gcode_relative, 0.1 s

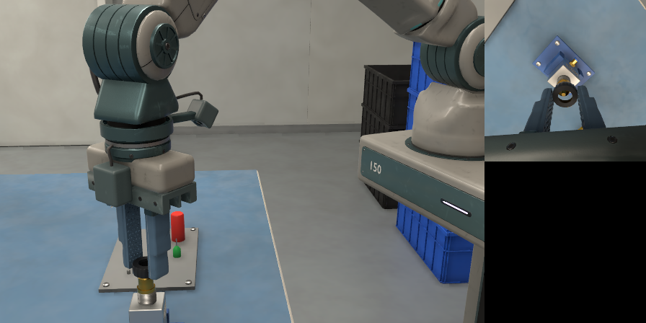R 637 185 120, 0 0 -100, -50 87 0, 29. Camera 733 704 395, -35 -88 -31, -93 37 0

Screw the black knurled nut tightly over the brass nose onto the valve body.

G91 G1 X0.5 Y-0.2 Z-1.6 A0.0 B0.0 C0.0 S0.6
